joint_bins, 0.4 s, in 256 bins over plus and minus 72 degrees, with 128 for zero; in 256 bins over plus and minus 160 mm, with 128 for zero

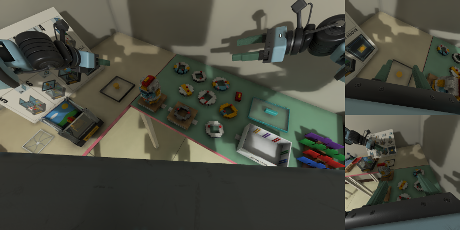R joints 111 58 -86 91 -39 41 -63, 608 -199 251, 33 85 -41, 93 -36 0, 80. L joints 127 64 -111 109 -127 40 53, 619 320 173, 71 -16 -68, -21 -98 0, 55. Torso joints 398. Base. Head 3 60. Camera 183 4 526, 50 3 -87, 5 -100 0

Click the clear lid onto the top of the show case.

128 128 128 128 128 128 128 185 113 125 122 114 133 98 103 128 129 128 128 128 128 128
